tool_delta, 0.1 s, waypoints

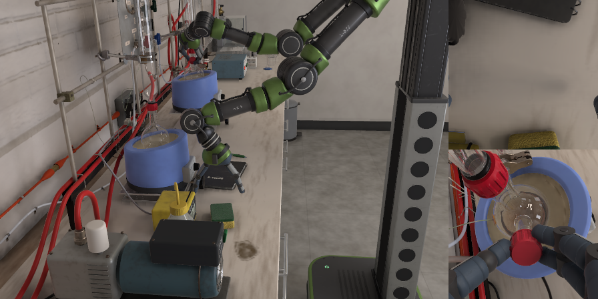R -151 361 1898, 1 79 61, 93 23 -30, 18, tips 0 -18 144, 12 16 146, -12 18 146. L -40 646 1234, 0 100 0, 99 0 -14, 126, tips 0 75 145, 12 -74 147, -12 -74 147. Camera 690, -1 38 92, 100 3 0

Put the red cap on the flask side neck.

R500500516500500504486t500524489i500481492m500478490 L500500500500500500500
